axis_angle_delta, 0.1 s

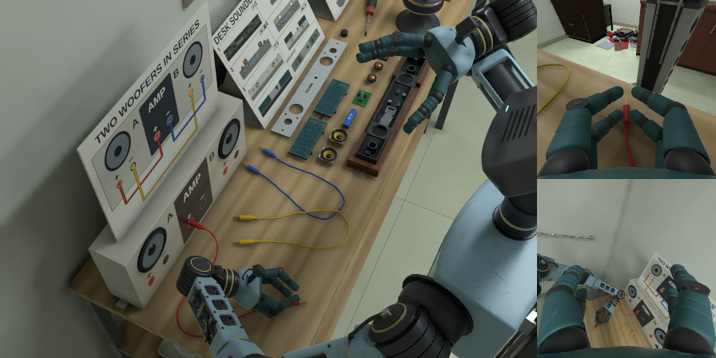R 302 12 617, 35 91 -24, 90 -25 34, 112, tips 19 -66 131, 19 66 131, -19 66 131, -19 -66 131. L 356 161 46, -66 -61 -44, -68 74 0, 9, tips 19 14 130, 19 -11 129, -19 -12 130, -19 12 130. Base. Camera 8 603 1266, 40 -43 -81, -74 -67 -1

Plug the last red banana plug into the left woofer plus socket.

right position: 0.0 0.0 0.0; rotation: 0.34 -0.91 0.24 0.1
left position: 0.0 0.0 -1.3; rotation: 0.78 -0.54 0.31 0.1; gripper: 1.5; thumb: 0.0 0.2 0.0; index: 0.0 -0.4 0.1; middle: 0.0 -0.4 0.1; ring: 0.0 0.4 0.1
base: 0.0 0.0 0.0
